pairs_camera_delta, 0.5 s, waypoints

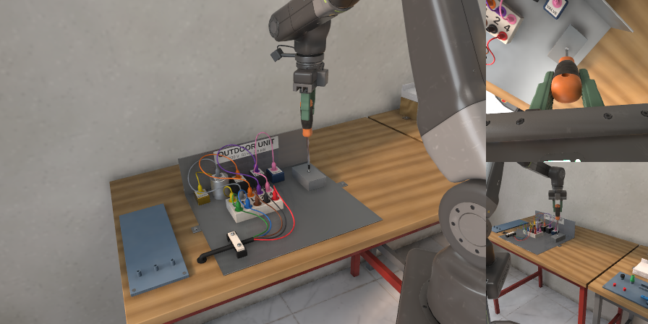R 169 -129 962, 6 87 48, 42 -46 78, 31. Base. Camera 1333, -10 -88 -46

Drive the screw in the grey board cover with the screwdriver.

position x=+0 y=+0 z=-1 rotation rx=-6.0 ry=-56.9 rz=-29.6 grip=-9 | base forward=+0 left=+0 turn_left=+0.0
